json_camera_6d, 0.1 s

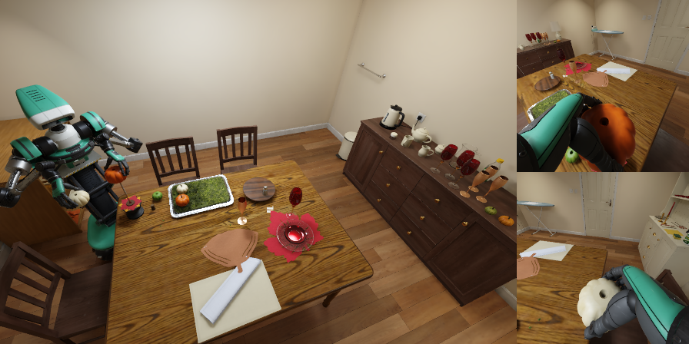R -974 141 1267, 49 56 67, 21 67 -71, 92, tips 15 -8 124, 21 98 125, 4 99 125, -13 96 122, -27 94 107. L -869 5 1428, -12 97 19, -98 -15 11, 96, tips 15 19 119, 21 -108 123, 4 -108 125, -13 -105 122, -27 -100 105. Base. Camera 1414, 5 -73 -68
{"right": {"position": [-0.974, 0.141, 1.267], "rotation": [0.846, -0.489, -0.212, 0.208, 0.669, -0.713], "gripper": 0.092, "thumb": [0.015, -0.008, 0.124], "index": [0.021, 0.098, 0.125], "middle": [0.004, 0.099, 0.125], "ring": [-0.013, 0.096, 0.122], "little": [-0.027, 0.094, 0.107]}, "left": {"position": [-0.869, 0.005, 1.428], "rotation": [-0.130, 0.171, -0.977, -0.984, -0.146, 0.105], "gripper": 0.096, "thumb": [0.015, 0.019, 0.119], "index": [0.021, -0.108, 0.123], "middle": [0.004, -0.108, 0.125], "ring": [-0.013, -0.105, 0.122], "little": [-0.027, -0.100, 0.105]}, "base": [0.000, 0.000, 0.000]}

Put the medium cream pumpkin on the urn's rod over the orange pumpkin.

{"right": {"position": [-0.975, 0.141, 1.267], "rotation": [0.846, -0.489, -0.212, 0.208, 0.669, -0.713], "gripper": 0.077, "thumb": [0.015, 0.008, 0.127], "index": [0.020, 0.088, 0.127], "middle": [0.004, 0.092, 0.126], "ring": [-0.012, 0.094, 0.122], "little": [-0.027, 0.093, 0.107]}, "left": {"position": [-0.870, 0.006, 1.429], "rotation": [-0.132, 0.173, -0.976, -0.984, -0.143, 0.108], "gripper": 0.096, "thumb": [0.013, 0.010, 0.121], "index": [0.020, -0.102, 0.125], "middle": [0.005, -0.101, 0.126], "ring": [-0.012, -0.100, 0.123], "little": [-0.028, -0.101, 0.104]}, "base": [0.000, 0.000, 0.000]}
